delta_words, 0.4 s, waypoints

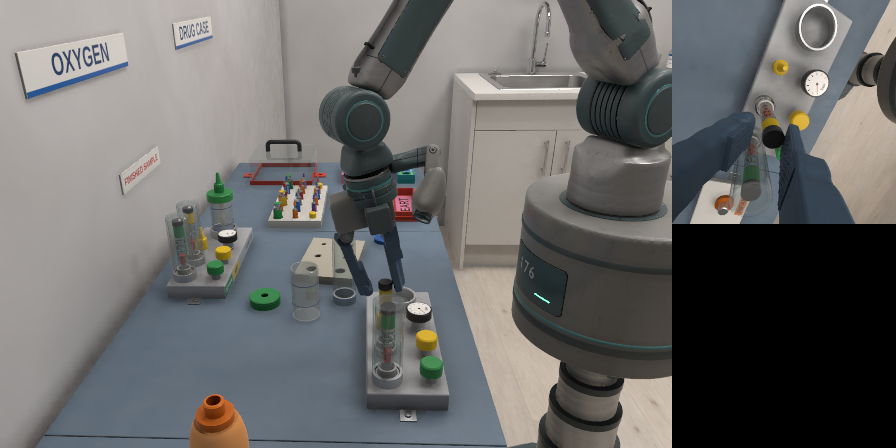R 75 394 701, 22 97 2, 97 -22 7, 30. Base. Camera 549, -1 40 92, 100 2 0

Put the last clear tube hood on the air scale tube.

R right 3 up 2 tipaway 0 B500500500
